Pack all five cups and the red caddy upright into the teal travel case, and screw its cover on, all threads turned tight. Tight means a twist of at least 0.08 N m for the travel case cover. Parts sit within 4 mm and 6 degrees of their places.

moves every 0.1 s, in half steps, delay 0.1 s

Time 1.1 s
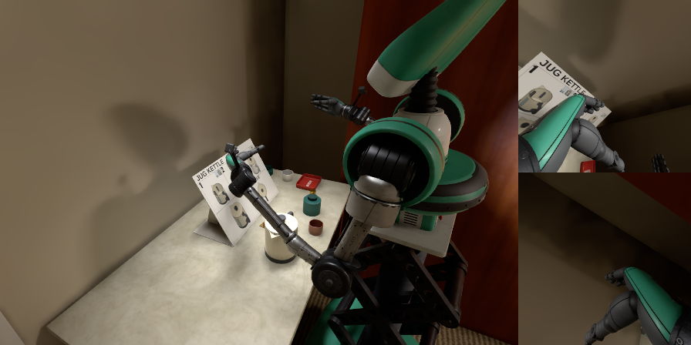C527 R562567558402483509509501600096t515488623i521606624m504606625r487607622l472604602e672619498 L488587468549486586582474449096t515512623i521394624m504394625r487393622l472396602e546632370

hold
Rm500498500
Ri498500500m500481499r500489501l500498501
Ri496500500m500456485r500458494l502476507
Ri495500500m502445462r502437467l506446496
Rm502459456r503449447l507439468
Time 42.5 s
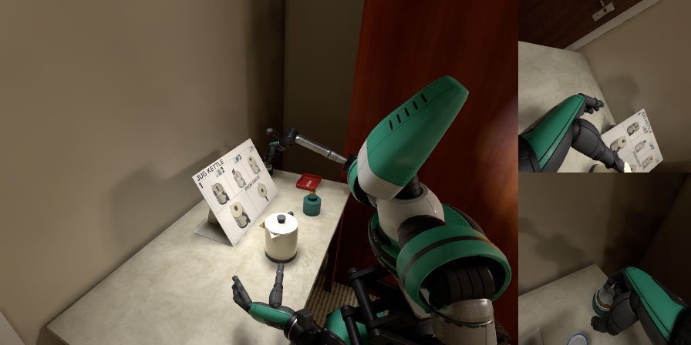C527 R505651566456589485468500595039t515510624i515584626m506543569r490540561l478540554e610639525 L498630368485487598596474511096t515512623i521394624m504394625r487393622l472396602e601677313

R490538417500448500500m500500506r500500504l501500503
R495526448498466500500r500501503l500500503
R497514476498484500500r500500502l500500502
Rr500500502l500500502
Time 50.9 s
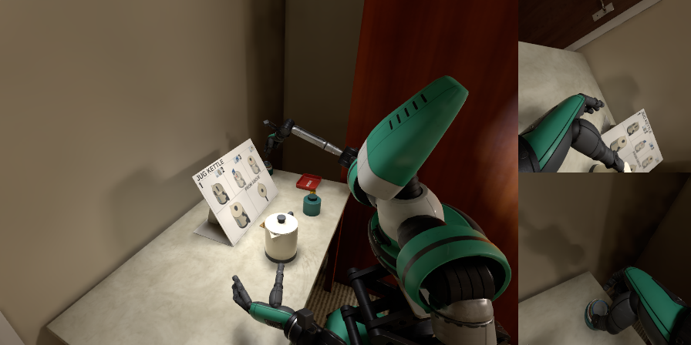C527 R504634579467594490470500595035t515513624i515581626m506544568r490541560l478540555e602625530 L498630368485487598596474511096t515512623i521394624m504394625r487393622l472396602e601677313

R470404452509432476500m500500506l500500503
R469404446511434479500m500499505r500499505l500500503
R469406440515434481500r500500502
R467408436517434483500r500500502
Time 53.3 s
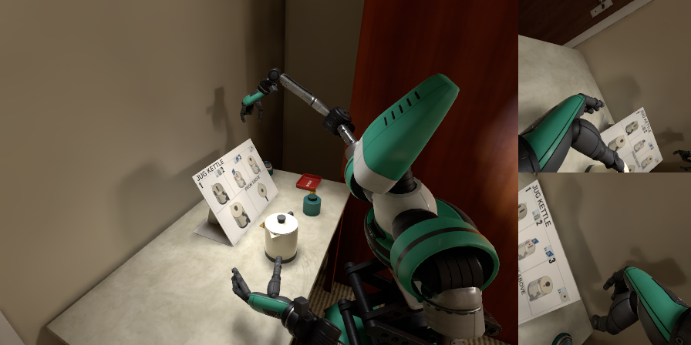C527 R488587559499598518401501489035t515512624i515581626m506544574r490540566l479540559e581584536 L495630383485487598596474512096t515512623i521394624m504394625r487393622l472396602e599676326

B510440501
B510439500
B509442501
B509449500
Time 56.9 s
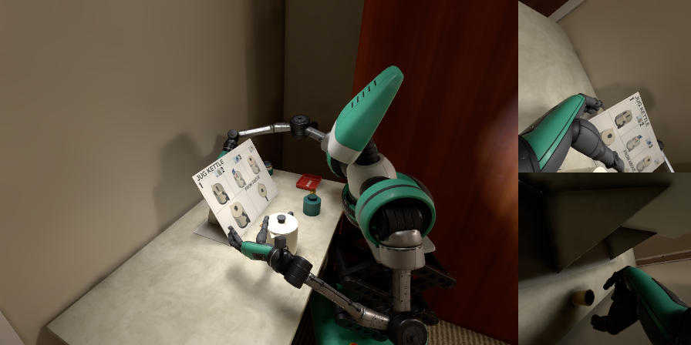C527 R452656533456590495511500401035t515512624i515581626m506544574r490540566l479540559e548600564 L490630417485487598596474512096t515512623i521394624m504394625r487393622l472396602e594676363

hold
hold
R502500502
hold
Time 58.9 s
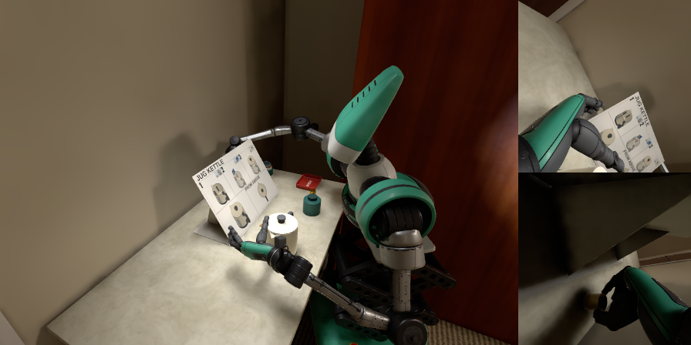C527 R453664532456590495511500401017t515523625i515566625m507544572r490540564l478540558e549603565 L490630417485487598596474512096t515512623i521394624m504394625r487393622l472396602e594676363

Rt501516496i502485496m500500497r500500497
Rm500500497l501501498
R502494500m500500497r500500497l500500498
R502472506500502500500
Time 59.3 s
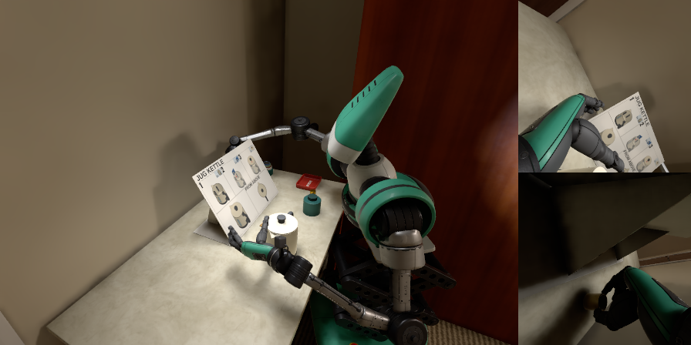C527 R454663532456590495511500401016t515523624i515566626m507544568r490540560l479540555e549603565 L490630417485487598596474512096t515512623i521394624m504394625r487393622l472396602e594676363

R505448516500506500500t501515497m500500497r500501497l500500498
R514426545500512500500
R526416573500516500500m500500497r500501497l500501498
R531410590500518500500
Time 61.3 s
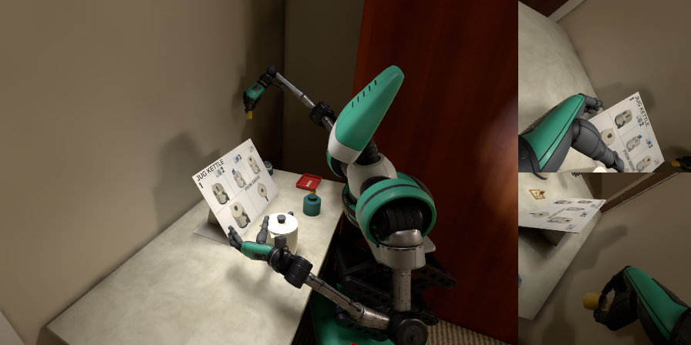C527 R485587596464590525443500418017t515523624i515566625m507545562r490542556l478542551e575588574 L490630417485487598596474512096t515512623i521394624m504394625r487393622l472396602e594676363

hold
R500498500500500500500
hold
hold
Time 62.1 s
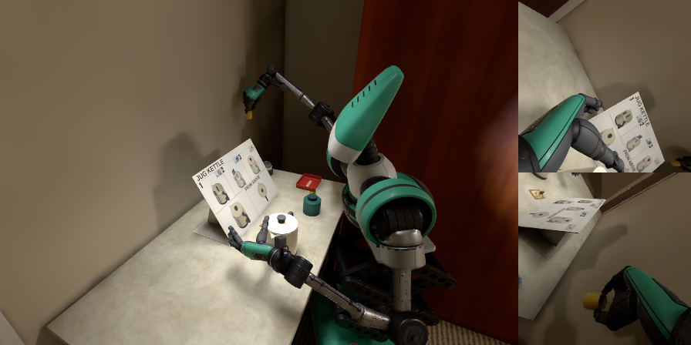C527 R485588595464590524442499418017t515523624i515566625m507545562r490542556l478542551e575588571 L490630415485487598596474512096t515512623i521394624m504394625r487393622l472396602e594676360

B496541501
R501494490 B494550501
B494557500
B494560500
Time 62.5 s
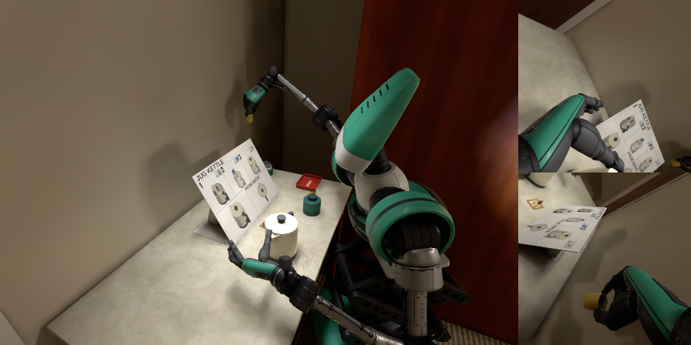C527 R487587574464590525443500418017t515523624i515566625m507545562r490542556l478542551e577588551 L492630394484487598596474512096t515512623i521394624m504394625r487393622l472396602e596676340

B493562500
B493560500
B494555500
B495547500
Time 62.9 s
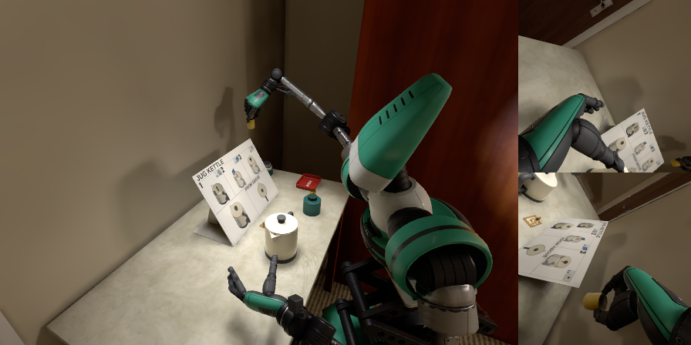C527 R490587546464590525443500418017t515523624i515566625m507545562r490542556l478542551e579588527 L495630367484486598596474512096t515512623i521394624m504394625r487393622l472396602e599676316

B496538500
B497527500
B498514501
hold
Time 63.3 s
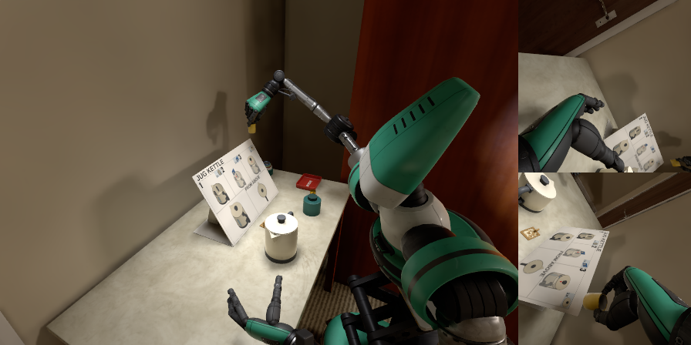C527 R491587536464590525443500418017t515523624i515566625m507545562r490542556l478542551e581588515 L496630357484486598596474512096t515512623i521394624m504394625r487393622l472396602e600676304

hold
hold
hold
hold
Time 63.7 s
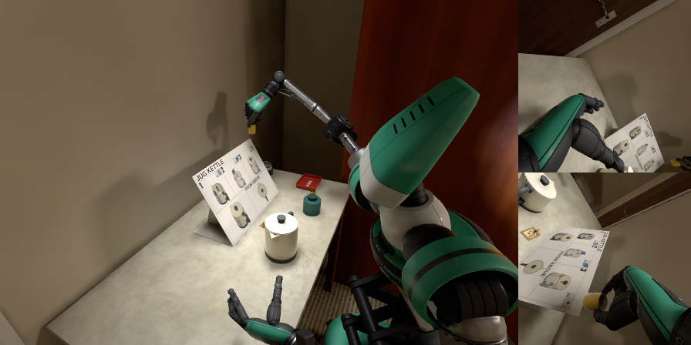C527 R491587537464590525443500418017t515523624i515566625m507545562r490542556l478542551e581588515 L496630358484487598596474512096t515512623i521394624m504394625r487393622l472396602e600676304

Rt500515496r500501499
hold
hold
hold
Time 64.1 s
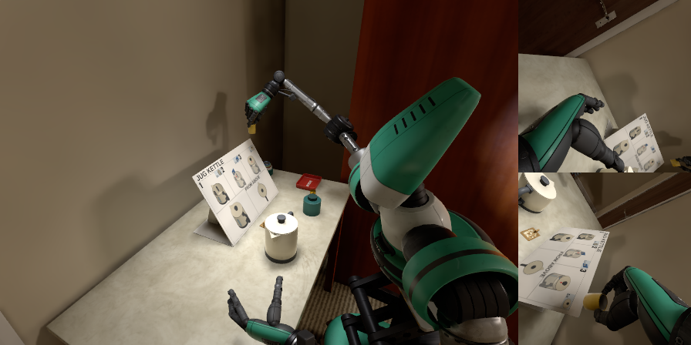C527 R491587537464590525443500418017t514523624i515566625m507545562r490543556l478542551e581588515 L496630358484487598596474512096t515512623i521394624m504394625r487393622l472396602e600676304

R517506519500504500500
R534518544500510500500
R546538571500518500500
R550556585500522500500
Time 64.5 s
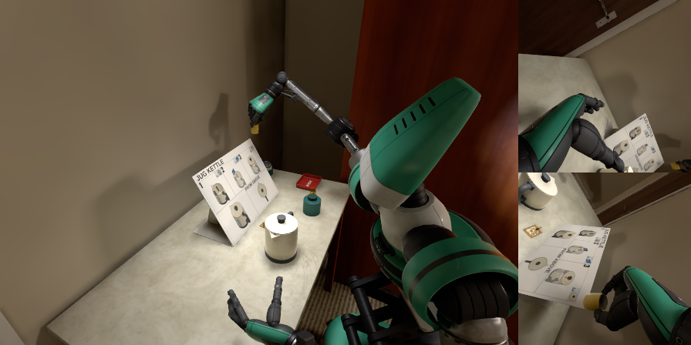C527 R497591545466590527437500422017t514523624i515566625m507545562r490543556l478542551e585592517 L496630358484487598596474512096t515512623i521394624m504394625r487393622l472396602e600676304

R543574588500524500500
R532586584500526500500
R522596577500526500500
R518602571500524498500
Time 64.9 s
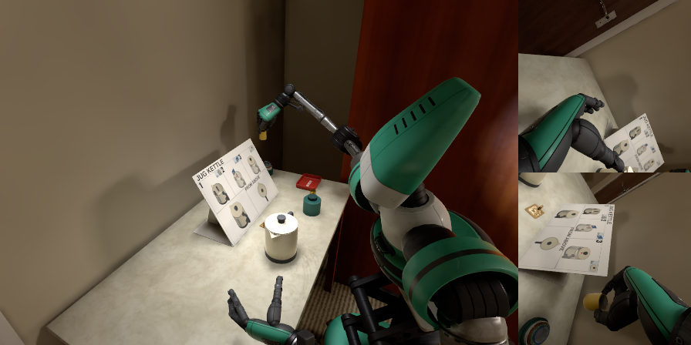C527 R504611565472590533423499436017t514523624i515566625m507545562r490543556l478542551e591603521 L496630358484487598596474512096t515512623i521394624m504394625r487393622l472396602e600676304

R513604567502522498500
R509606565502522500500
R507610558502524500500
R507608552502524500500
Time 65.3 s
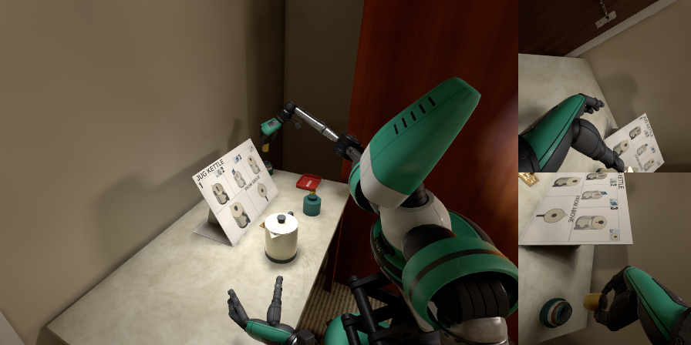C527 R506631576478590537415500448017t514523624i515566625m507545562r490543556l478542551e594611521 L496630358484487598596474512096t515512623i521394624m504394625r487393622l472396602e600676304

R504584538502518502500
R501552522500512502500
R500524508500508500500
hold
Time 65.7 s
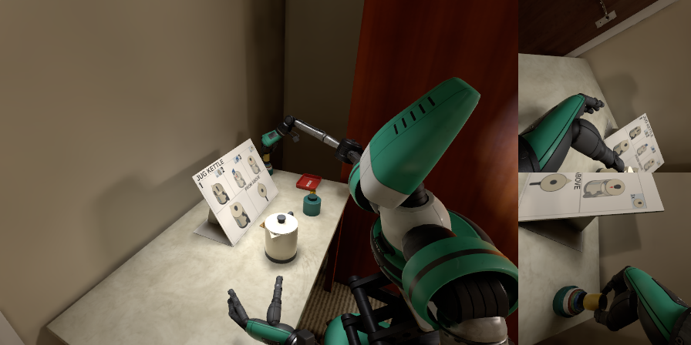C527 R507644582481590539410500457017t514523624i515566625m507545562r490543556l478542551e596615521 L496630358484487598596474512096t515512623i521394624m504394625r487393622l472396602e600676304

R500498500
hold
hold
hold
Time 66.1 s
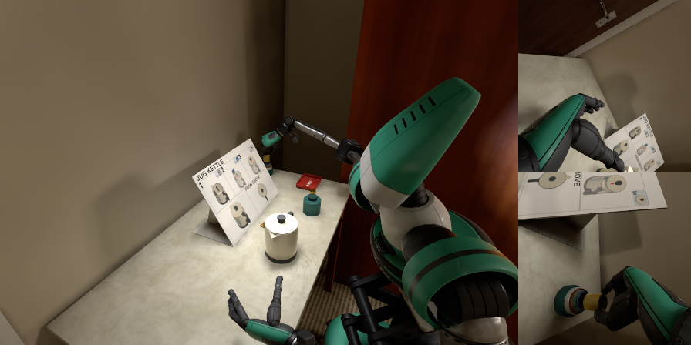C527 R507644582482590539410500457017t514523624i515566625m507545562r490543556l478542551e596615521 L496630358484487598596474512096t515512623i521394624m504394625r487393622l472396602e600676304

hold
R500502498
R498506498
R498510498
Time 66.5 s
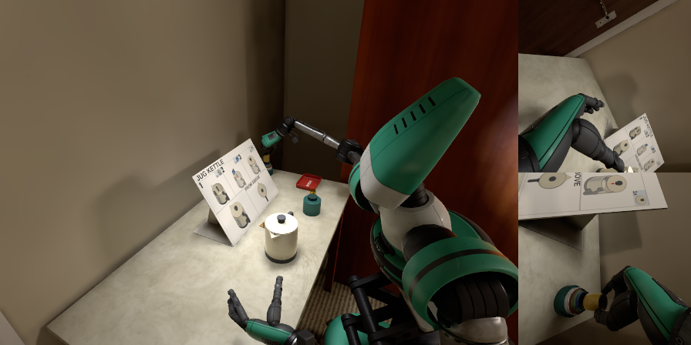C527 R507644582482590539410500457017t514523624i515566625m507545562r490543556l478542551e596616521 L496630358484487598596474512096t515512623i521394624m504394625r487393622l472396602e600676304

R498510498
R500512500t502515497
R500512500
R502512500
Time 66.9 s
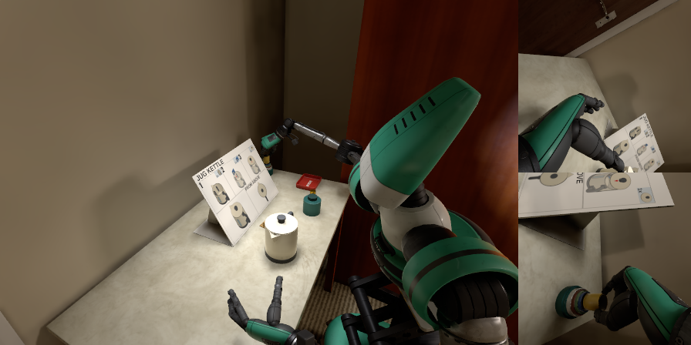C527 R506647582482590539410500457017t515523624i515566625m507545562r490543556l478542551e596616521 L496630358484487598596474512096t515512623i521394624m504394625r487393622l472396602e600676304

R500510500
R500510500
R500510500
R502512500
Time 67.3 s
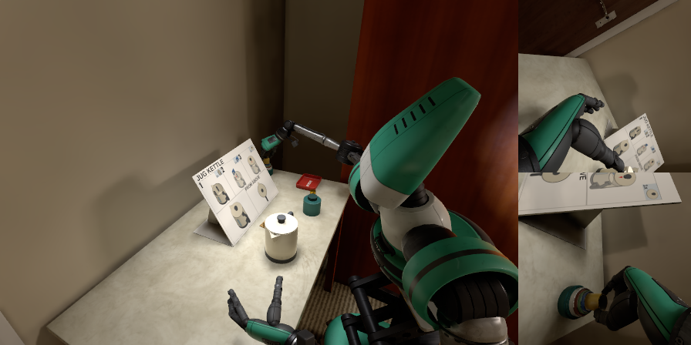C527 R506650582482590540410500457017t515523624i515566625m507545562r490543556l478542551e597617521 L496630358484487598596474512096t515512623i521394624m504394625r487393622l472396602e600676304

R500512500
R500510500
R500510500
R500510500e504498500
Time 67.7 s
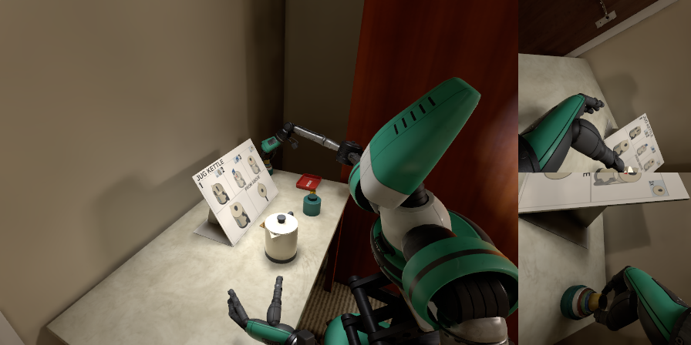C527 R506652582482590539410500457017t515523624i515566625m507545562r490543556l478542551e597618521 L496630358484487598596474512096t515512623i521394624m504394625r487393622l472396602e600676304

R500512500e504496500
R500510500
R500506500
hold
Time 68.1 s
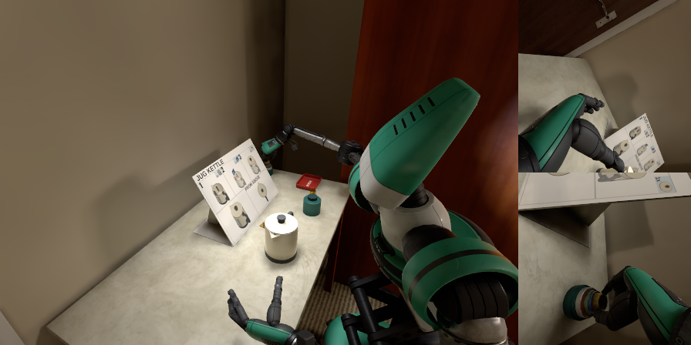C527 R506654582482590539410500457017t515523624i515566625m507545562r490543556l478542551e597617521 L496630358484487598596474512096t515512623i521394624m504394625r487393622l472396602e600676304

hold
hold
R500500500t501508498i501492498
Rt500501500i500499500
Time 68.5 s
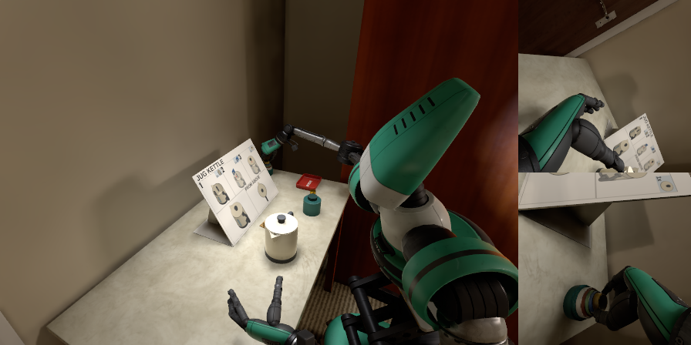C527 R506654582482590539410500457017t515523624i515566626m507545562r490543556l478542551e597617521 L496630358484487598596474512096t515512623i521394624m504394625r487393622l472396602e600676304

Rt500499500i500501500
R500492500t500499500i500502500
R502470498500498500500t500498500i500502500
R509450490500494502500t500498500i500502500
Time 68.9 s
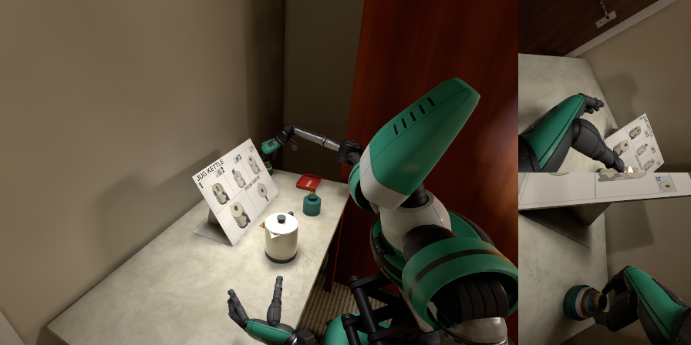C527 R506652582481590539410500457021t515521624i515569626m507545562r490543556l478542551e597617521 L496630358484487598596474512096t515512623i521394624m504394625r487393622l472396602e600676304

R532462454500484502500t500493500i500509500m500499504r500499502l500499501
R563490415500472500500t500494500m500498507r500498506l500500503
R581508398502466500500t500497500m500498508r500499505l500499504
R586510394502462500500m499500506r500499503l501497504e578580466
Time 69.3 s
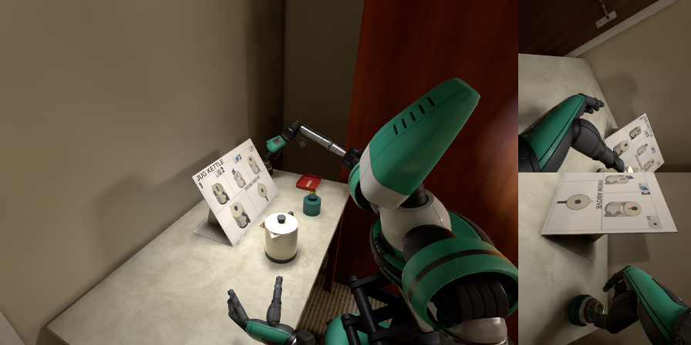C527 R519648565472589536420500440029t515515624i515578626m507543570r490541561l478541554e608631518 L496630358484487598596474512096t515512623i521394624m504394625r487393622l472396602e600676304

R586514394500458500500m499501505r500500502l501498505e572562464
R586516394498454498500r500500502
R588520396498450498500r500500502
R589518399498444500500r500500502l500500502
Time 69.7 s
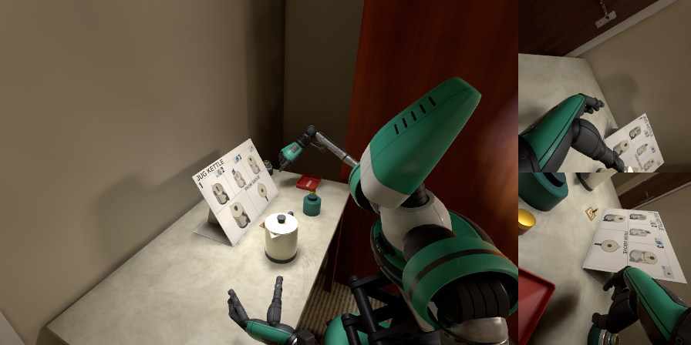C527 R534651546463589528440501420030t515516624i515578626m506544574r490541563l478539558e622643510 L496630358484487598596474512096t515512623i521394624m504394625r487393622l472396602e600676304

R591518401498438500500r500500502
R591518405500434500500r500500502e560506465
R589516409500430500500e577466476
R583512416498430500500r500499501e577438486
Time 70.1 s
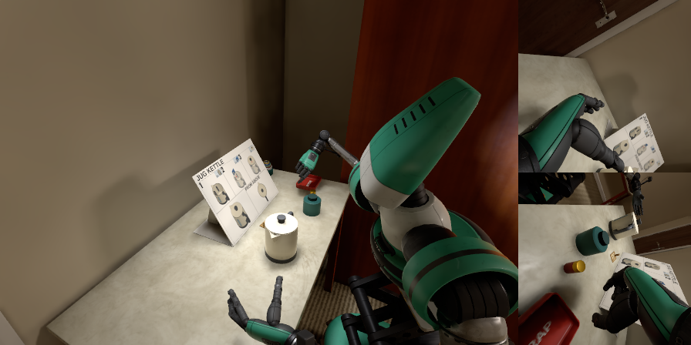C527 R554654524453588508487502401030t515516624i515578626m506544574r490541565l478539560e635646502 L496630358484487598596474512096t515512623i521394624m504394625r487393622l472396602e600676304

R557508443496444500500r500499501e552438497
R530504470496462500500e524454505
R511502489498480498500e506474508
Re504486504
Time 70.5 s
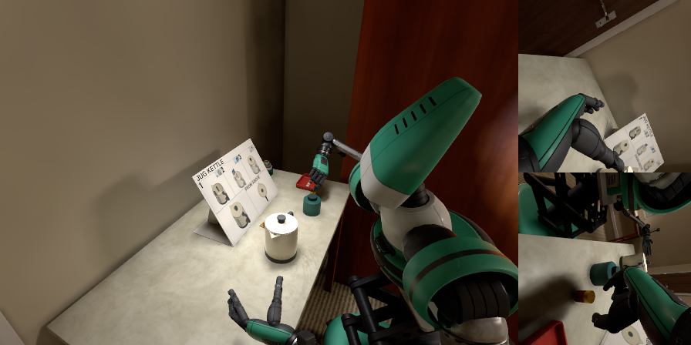C527 R560655517453588496510501401030t515516624i515578626m506544574r490540566l478539560e642637502 L496630358484487598596474512096t515512623i521394624m504394625r487393622l472396602e600676304

hold
hold
hold
hold
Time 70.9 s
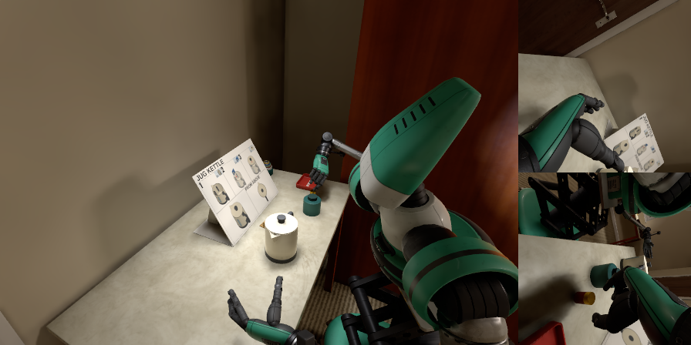C527 R560655517453588495510500401030t515516624i515578626m506544574r490540566l478539560e642636502 L496630358484487598596474512096t515512623i521394624m504394625r487393622l472396602e600676304

hold
R500514496t500505500i500494500
R501528490
R502534492498500500500t500505500i500494500
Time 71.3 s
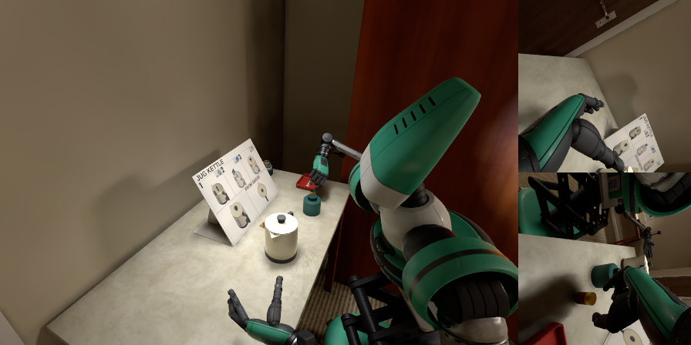C527 R560658516453588495510500401025t515519625i515574626m506544574r490540566l478539560e643637501 L496630358484487598596474512096t515512623i521394624m504394625r487393622l472396602e600676304

R502532496t500504500i500493500
R500524500t500504500i500493500
R500514500t500504500i500493500
Rt500505500i500493500
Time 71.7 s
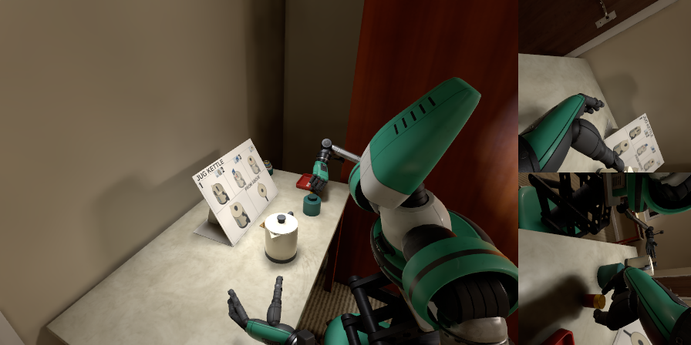C527 R560663516453588495510499401016t515524625i515567626m506544574r490540566l478539560e644638500 L496630358484487598596474512096t515512623i521394624m504394625r487393622l472396602e600676304

Rt500505500i500493500
Rt500505500i501493500
Rt500505499i501493498l501500499
Rt501511497i502489496m500500497r500500497l501500497
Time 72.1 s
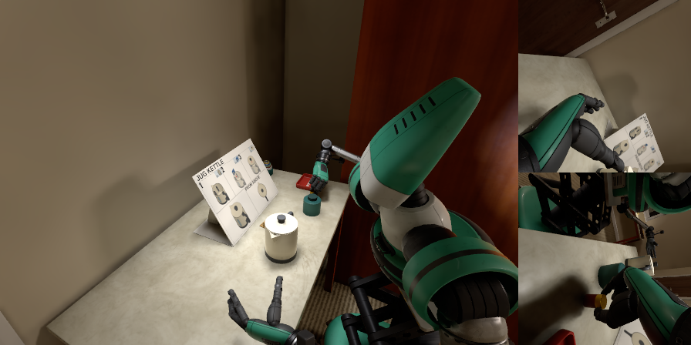C527 R560663516453588495510499401013t515525625i515563627m506544574r490540566l478539560e644638500 L496630358484487598596474512096t515512623i521394624m504394625r487393622l472396602e600676304

Rt501516495i502485494
Rr500500497l501500497
Rt501517495i502485495m500500497r500500497l501501497
Rt502516496r500500497
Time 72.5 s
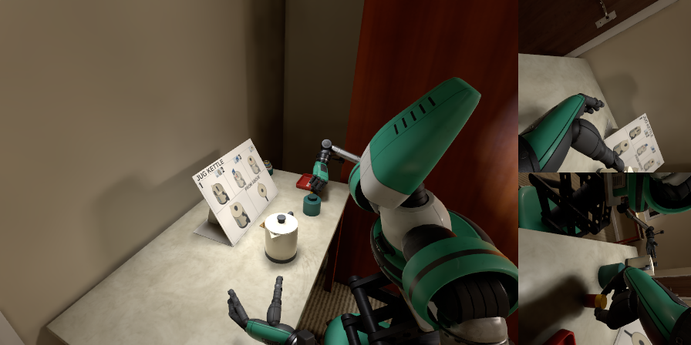C527 R560663516453588495510499401011t515526624i515562625m506544570r490540562l479539555e644638500 L496630358484487598596474512096t515512623i521394624m504394625r487393622l472396602e600676304

Rm500500497r500500497l500500498
R500494500m500500497r500500497l500500498
R500470500
R500440502500502500500m500500497r500501498l500501498
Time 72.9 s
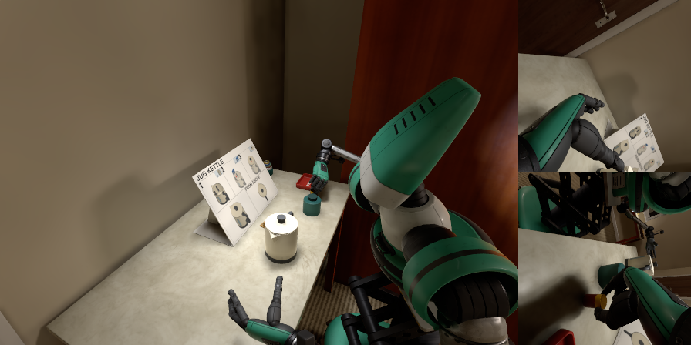C527 R560661516453588495510500401012t515526624i515562625m506544567r491540559l479540553e643638500 L496630358484487598596474512096t515512623i521394624m504394625r487393622l472396602e600676304

R495406510500514500500e491480518
R487390523500528500500m500500497r499501498e487472523
R472410547500546500500e485472523
R454442572500562502500m500501498r499501499l500501499
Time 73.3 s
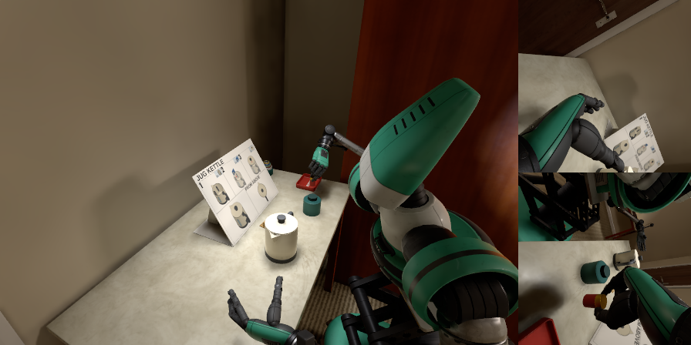C527 R557642521453588504492500400012t515526624i515562625m506544564r490541557l479540552e641633504 L496630358484487598596474512096t515512623i521394624m504394625r487393622l472396602e600676304

R437472591500566502500
R425484598500562500500
R417492600502554500500r500502499e456468536
R413496600502548502500
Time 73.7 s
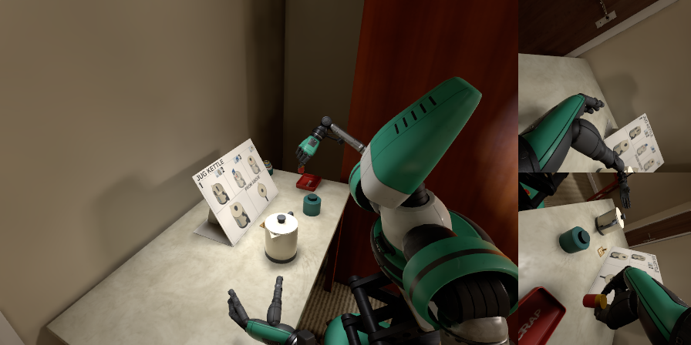C527 R541637543460589524448500415012t515526624i515562625m506545563r490542556l478541551e633628511 L496630358484487598596474512096t515512623i521394624m504394625r487393622l472396602e600676304

R413500600502542502500
R411502599502538502500
R411506599502536500500
R409508599504534500500
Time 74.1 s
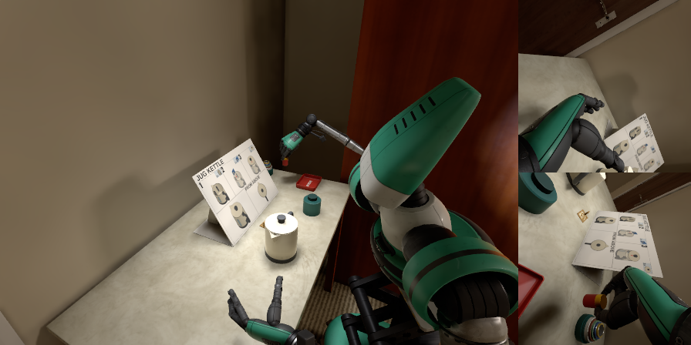C527 R523638564468589533428499431012t515526624i515562625m506545563r490543556l478541551e618621518 L496630358484487598596474512096t515512623i521394624m504394625r487393622l472396602e600676304

R409512599504534500500
R413514594504532500500
R436512571504528500500
R460508546504522500500
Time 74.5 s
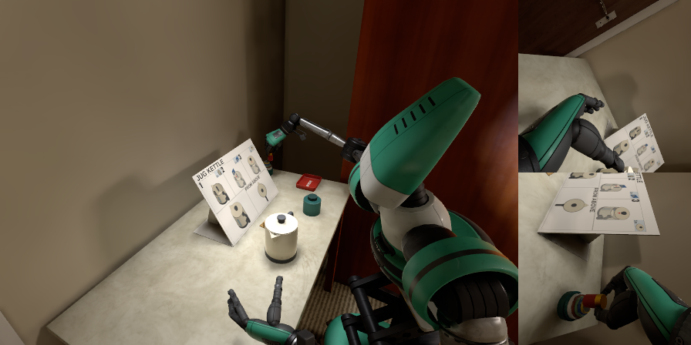C527 R508640579475589538416500445012t515526624i515562625m506545563r490543556l478541551e599612522 L496630358484487598596474512096t515512623i521394624m504394625r487393622l472396602e600676304

R483504523
hold
R502502502502502500500
hold
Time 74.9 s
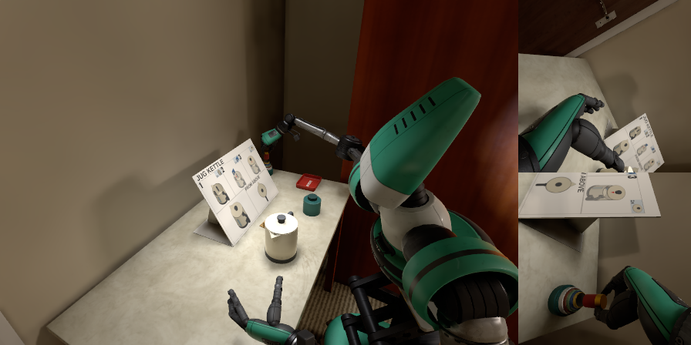C527 R506641582477588541413500450012t515526624i515562625m506545563r490543556l478541551e596611522 L496630358484487598596474512096t515512623i521394624m504394625r487393622l472396602e600676304

hold
hold
hold
R500502500
